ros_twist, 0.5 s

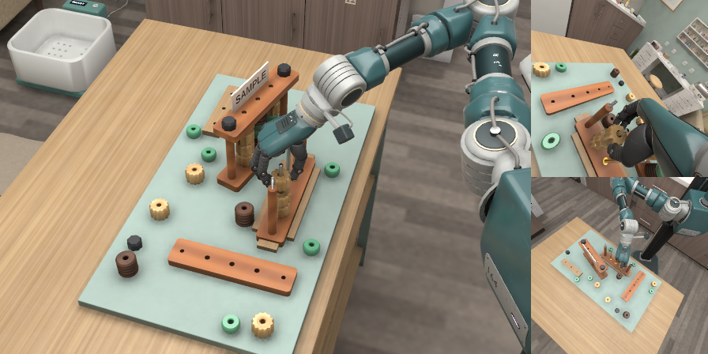R 350 -376 137, 0 0 -100, 100 0 0, 33, tips 15 21 124, 24 69 126, 6 69 126, -10 43 55, -22 42 51. Base. Camera 553 494 1064, -14 -68 -72, -98 20 0

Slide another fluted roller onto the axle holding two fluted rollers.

twist: {linear: {x: 0.001, y: 0.000, z: -0.022}, angular: {x: 0.00, y: 0.00, z: 0.00}}
gripper: {position: 0.032}
thumb: {thumb_x: -0.002, thumb_y: -0.027, thumb_z: 0.005}
index: {index_x: 0.002, index_y: 0.013, index_z: 0.003}
middle: {middle_x: 0.000, middle_y: 0.010, middle_z: 0.003}
ring: {ring_x: 0.000, ring_y: 0.000, ring_z: 0.000}
little: {little_x: 0.000, little_y: 0.000, little_z: 0.000}
cmd_vel: {linear: {x: 0.000, y: 0.000}, angular: {z: 0.000}}
